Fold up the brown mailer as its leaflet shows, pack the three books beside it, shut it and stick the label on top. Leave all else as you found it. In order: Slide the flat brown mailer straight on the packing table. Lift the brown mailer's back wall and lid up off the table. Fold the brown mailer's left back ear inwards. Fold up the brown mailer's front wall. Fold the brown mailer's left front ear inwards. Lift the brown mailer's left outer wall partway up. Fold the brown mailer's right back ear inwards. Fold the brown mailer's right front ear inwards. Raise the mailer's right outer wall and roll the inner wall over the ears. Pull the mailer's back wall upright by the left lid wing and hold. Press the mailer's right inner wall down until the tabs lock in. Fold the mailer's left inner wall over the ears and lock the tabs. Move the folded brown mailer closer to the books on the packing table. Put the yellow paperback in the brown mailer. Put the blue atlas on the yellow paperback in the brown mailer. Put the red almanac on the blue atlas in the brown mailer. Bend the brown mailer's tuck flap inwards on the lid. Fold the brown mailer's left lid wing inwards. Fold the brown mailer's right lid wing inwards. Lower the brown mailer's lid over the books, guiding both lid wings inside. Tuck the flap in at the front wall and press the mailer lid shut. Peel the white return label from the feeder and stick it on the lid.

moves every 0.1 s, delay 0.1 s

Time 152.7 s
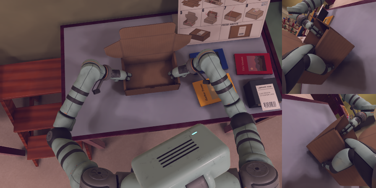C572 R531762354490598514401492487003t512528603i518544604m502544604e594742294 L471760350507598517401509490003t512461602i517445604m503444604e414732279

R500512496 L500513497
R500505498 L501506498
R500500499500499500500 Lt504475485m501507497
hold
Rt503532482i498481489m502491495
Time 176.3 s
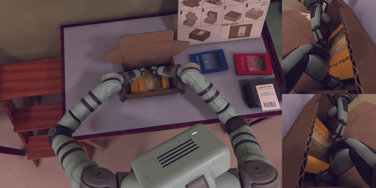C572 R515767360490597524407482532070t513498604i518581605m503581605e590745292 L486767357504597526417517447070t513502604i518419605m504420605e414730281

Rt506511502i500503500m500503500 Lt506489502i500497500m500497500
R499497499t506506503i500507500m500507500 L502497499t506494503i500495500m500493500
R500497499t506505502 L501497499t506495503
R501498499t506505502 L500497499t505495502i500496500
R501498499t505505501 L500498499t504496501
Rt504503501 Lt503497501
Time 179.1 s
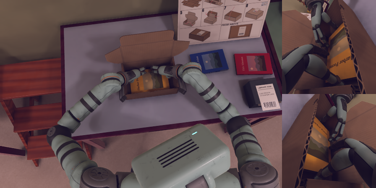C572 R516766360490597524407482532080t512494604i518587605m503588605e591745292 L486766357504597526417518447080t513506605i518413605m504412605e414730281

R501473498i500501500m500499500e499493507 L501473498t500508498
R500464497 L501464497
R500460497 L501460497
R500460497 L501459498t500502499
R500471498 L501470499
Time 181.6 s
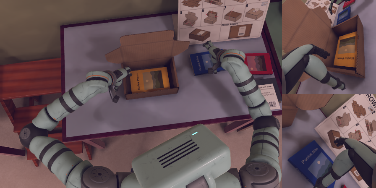C572 R571753374499600500478499598080t513469589i518610590m503611591e614736291 L473739341501600501438501422079t513507604i518416606m504415605e400707279

R504501506
hold
hold
R500499499
R500502499
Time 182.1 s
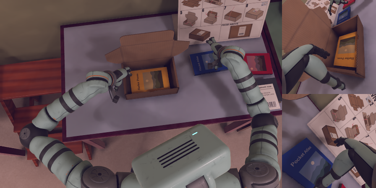C572 R574755378500600501483499599080t513469589i518610590m503611591e612735293 L473738341501600501438501422079t513507604i518416606m504415605e400707279

R500515499
R501528498
R501527498
R500520498
R500515498
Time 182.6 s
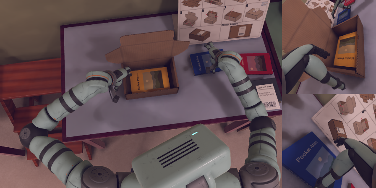C572 R574766377500600501483499599080t513469589i518610590m503611591e612738290 L473739341501600501438501422079t513507604i518416606m504415605e400707279

R500512499
R500506499
hold
hold
Rt500502503i500496503m500496503
Rt500508507i500491507m500491507
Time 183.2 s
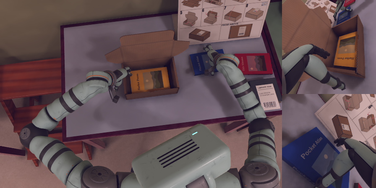C572 R574770377500600501483499599080t513469589i518610590m503611591e611740289 L473739341501600501438501422079t513507604i518416606m504415605e400707279

Rt500511509i500487509m500487509
Rt500510507i500488509m500488508
Rt500502503i500495504m500494504
Rt500495495i500499500m500500499
Rt500499498i500497500m500500499
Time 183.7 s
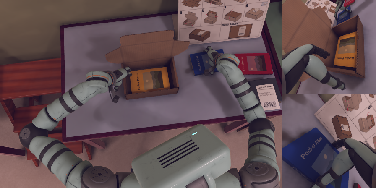C572 R574770377500600501483499599080t513476597i518600599m503599601e611740289 L473738341501600501438501422079t513507604i518416606m504415605e400707279

Rt500503500i500495502m500498500
Rt500506503i500494502m500497501
hold
Rt500508504i500491504m500494503
Ri500490504
Rt499506503m500493503
R500499497t499505502i500490504 L504499500t500495501m500503500
R499499484500501500500 L522500504501502499500i500501500m500505500
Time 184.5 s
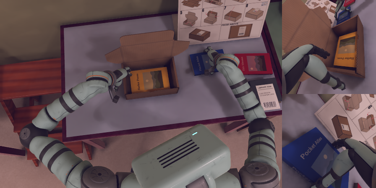C572 R574770377500600501483499599080t514478597i518598599m503597601e611740289 L473739341501600501438501422079t513507604i518416606m504415605e400707279

R498498469500502500500 L541501507502504498500
R498498462500502501500 L550501508503505497500t500498500i500501499
R498499461500502501500 L551500508503505497500i500499499
R497499461500502500500t498503501 L550501508503505497500i500497499
R497498464499502500500 L546501508503504497500t500498500i500494498
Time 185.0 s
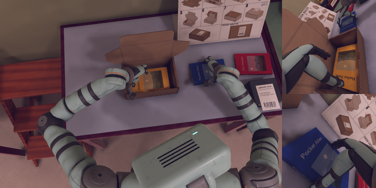C572 R573770362500600502486498599080t514479598i518598599m503598601e616746278 L494740345504600504433506426069t513502605i517421607m504420605e413713291

R498499477t498502501i500488505 L528500505502503498500t500490501i500499500m500504500
Lt500501500i500497498m499500500
Lt500502500i500498499m500499500
Li500497498m500498500
hold
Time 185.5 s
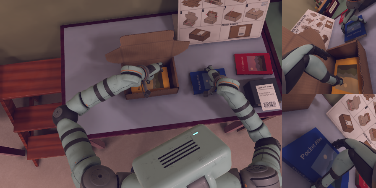C572 R572770352500600501488499599080t513479598i518598599m503598601e618748272 L507740348507600506430509430066t513500605i517420607m503421605e423716297

hold
Rt498502500m501493501
L499499500t500493501i500497500m500503500
Lt501482501i500504501m500506500
Lt501473499i500512502m500509500
Lt501479498i500512501m500506500
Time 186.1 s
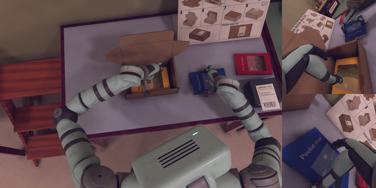C572 R572770352500600501488499599080t513479597i518598599m504598601e618748272 L507741348507600506430510430056t513491606i517422607m504424605e423716297

Lt499515499i501495498m500494500
R500498499t499501500i499494502m500496501 L511499501501501500500
R500497499t501500500i500500501m500500501 L532501505502503499500
R500491499t499499499i500501499m500501499 L546501508503504497500
R500481499t499498499i500501499m500501499 L550501508503505497500i500499499
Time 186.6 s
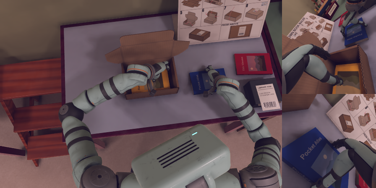C572 R572770352500600501488499599080t513479597i518600599m504599601e618748272 L516741350509599508428512432067t512500605i518420606m504420605e428717300

R500481499t499497498i500502498m500502498 L539500506502504498500
R500489499t500496498i500506496m500506496 L518499502
R499496499t500498499i500504497 L503498499501500499500
Rm500503497
hold
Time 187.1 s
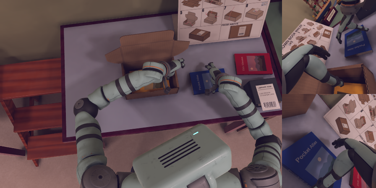C572 R572764352499600501488499599080t512475595i518603596m504603598e618747274 L529742353511599509425515435069t512501605i518419605m504419605e441719304

L500499499
hold
Ri499500500
R499498499
hold
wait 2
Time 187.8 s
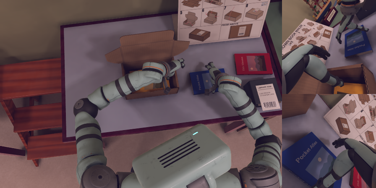C572 R572764352500600501488499599080t512475595i518604595m504604596e618747274 L529742353512599510426515435069t512501605i518419605m504419605e441719304

R503496501501493500500t500505503i500493504m500495504
R508493503502486501500t500511507i500488508m500489508
R510492504503484502500t500512507i500487508m500488508
R510491504503484502500i500488507m500487506
R509491503502484502500t500506503i500486504m500487503
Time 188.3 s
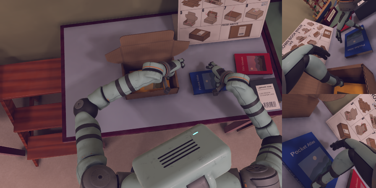C572 R575762354497600504469496595080t512485601i517593603m504594604e623744273 L529742353512599510426515435069t512501605i518419605m504419605e441719304

R509491503502484502500t500509503i500491502m500489501 L501499499
R509492504503484502500t500511502i500496500m500495500 L510500501501501500500
R510493504503484502500t500504502i500502499m500497500 L519502502
R510495503502484501500t500504500 L524503502500501499500
R509496503502484501500t500502500 L524502502501501499500
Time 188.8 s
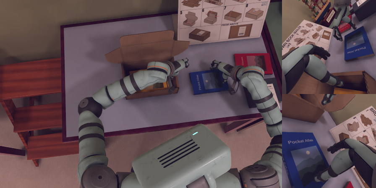C572 R580758357492599507441490580072t512496604i517579607m504582605e629738273 L535743354512599510425515436069t512501605i518419605m504419605e445719305

R508497504502483502500 L524502503501501499500
R508499504503483502500 L523502503501501499500
R508501503503484501500t500504501i500506499 L523503502501501499500
R507502503502484501500t501512501i500501500m500496500e493500510 L522504502501501499500
R507503504502484502500t501500500i501502499m499500500 L518507502
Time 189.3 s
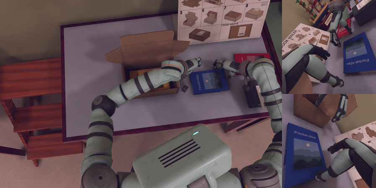C572 R585759359487599508421485560070t512498605i517580607m504581606e630735276 L547745356513599510424517437069t512501605i518419605m504419605e457720307

R507503503502485502500t500497499i501500499 L514511501
R504500501502491501500i500501499 L508516500
R500498500 L504520499
R499498499500500499500i500503498 L501522499
Ri500504498 L500521498
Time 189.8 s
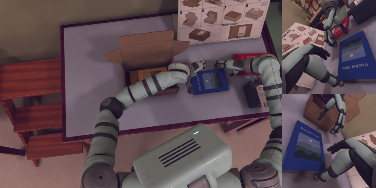C572 R588760361483598508411481542069t513499604i517579607m503581606e628735279 L555755357514598511424517438069t512501605i518419605m504419605e464723306

Ri500504498 L500513499
Rt500505501i500505499m500499500
Rt501514501i500499500m500496500
Rt500499500i500503498m500500499
Rm500501500
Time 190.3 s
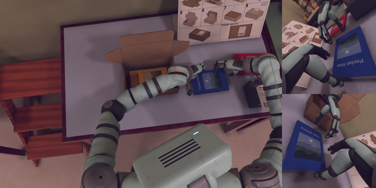C572 R588760361483598508411482542065t513503605i517581607m503580606e628735279 L555760357514598511424518438069t512501605i518419605m504419605e465726304

Rt500493500i500502499
R498498498t500496499i500500499
Rt500499500
Rt500499500
hold
hold
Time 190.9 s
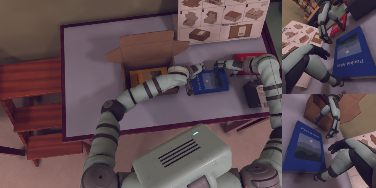C572 R587760360483598508411482542070t513498605i517581605m503581606e628735279 L555760357514598511424518438069t512501605i518419605m504419605e465726304

hold
R498507499500499500500 L498506497
R497515498500498500500 L498514496500499500500
R497515498 L500515497
R496511498 L502512498
R494505498 L504506499
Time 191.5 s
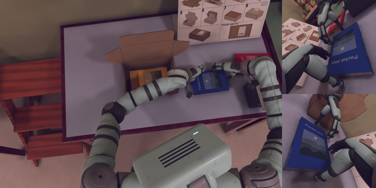C572 R587766360483598507410482541070t513498605i517581605m503581606e626737279 L555766356514598511424517437069t512501605i518419605m504419605e465729303

R493500498 L505500500
R493498498 L506498500
R493498498 L506498500
R495498499
R497498499 Lt502498500
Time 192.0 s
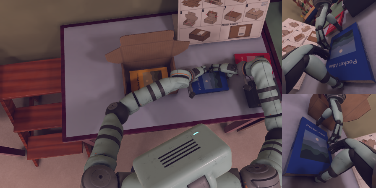C572 R584768360483598507410482541073t511495604i517581605m503581606e625738279 L558767356513598511424517437072t511504604i518419605m504419605e469729303

Rt502504501
Lt503496500
R498497499t503505501 L500497498
R498491499t503506501 L500491498t503495501
R498484499 L500484499t503495501
R498475499t503507501 L500475499t504494501
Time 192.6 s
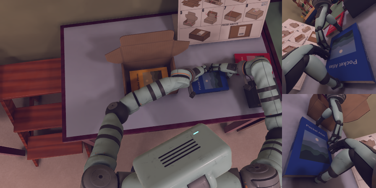C572 R583766360483598507410482540073t511495604i517581605m503581606e625738279 L558765356513598511424517437072t511505604i518419605m504419605e469728303

R499467499t504508501 L499467498
R498459498 L499459498t504493501
R496455498t504508501 L498456499t504493501
R488461498 L490461498t504492501
R478470498t505509501e495492513 L480470498
